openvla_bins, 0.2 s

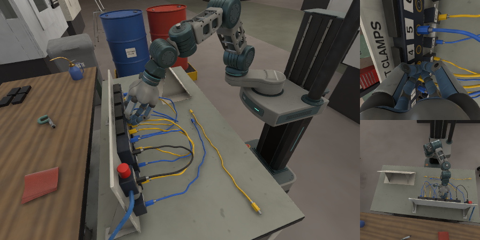R -178 -5 654, -48 77 42, 80 58 -14, 0, tips 0 -4 157, 14 0 160, 0 13 160, -11 0 158. Base. Camera 632, -6 -76 -65

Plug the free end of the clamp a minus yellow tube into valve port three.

128 128 128 126 123 134 0 128 128 128 128 128 128 128 128 128 128 128 128 128 128 128
